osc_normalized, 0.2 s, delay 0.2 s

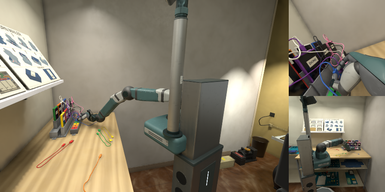R 793 419 52, 40 86 -30, 91 -40 8, 4, tips 19 34 107, 18 60 108, 6 45 63. Base. Camera -462 631 501, 79 -58 -20, -59 -81 3

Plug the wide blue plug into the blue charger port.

[-0.004, 0.005, -0.018, 0.007, 0.014, 0.003, 1.00, 0.000, 0.000, 0.000, 0.000, 0.000, 0.000, 0.000, 0.000, 0.000, 0.000, 0.000, 0.000]
